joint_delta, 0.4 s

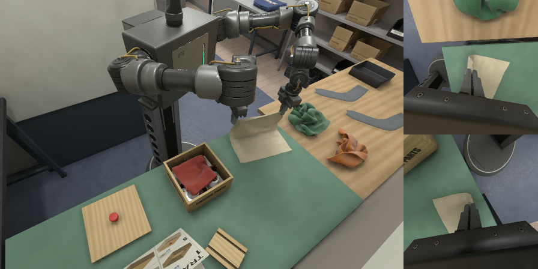R joints 104 -10 -103 113 -71 7 158, 353 46 971, 0 0 -100, -81 58 0, 2. L joints 107 34 -116 108 -70 8 36, 506 255 972, 0 0 -100, 81 -59 0, 2. Torso joints 761. Base. Camera 614 -568 1639, -37 52 -77, 79 62 4

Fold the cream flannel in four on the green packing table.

R500500500503500500499498 L503502494500504499501498 B500500500
